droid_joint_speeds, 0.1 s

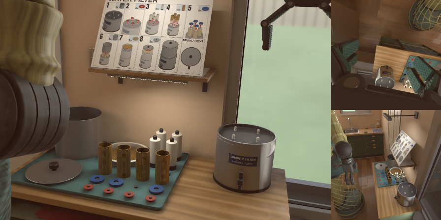R joints 165 -5 -57 115 17 -62 -64, 426 -598 551, 0 0 -100, 0 100 0, 112. Torso joints 729. Base. Camera -293 -593 631, 89 33 -30, 36 -93 3

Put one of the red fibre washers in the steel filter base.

[0.01, 0.00, -0.01, 0.01, 0.00, 0.00, -0.02, 0.00, 0.000, 0.000, 0.000, 0.00]
